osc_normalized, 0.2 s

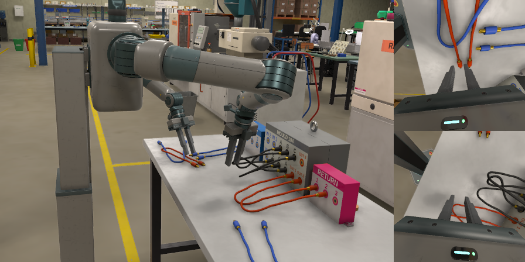R 473 -108 996, -8 24 -97, 95 32 0, 32. L 405 255 916, 20 -46 -87, 91 41 0, 29. Base. Camera -98 -1466 1544, 29 92 -28, 96 -29 3

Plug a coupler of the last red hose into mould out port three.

[0.000, 0.000, 0.000, 0.000, 0.000, 0.000, 0.50, 0.037, -0.090, -0.081, -0.001, 0.002, 0.028, 0.55, 0.000, 0.000, 0.000]
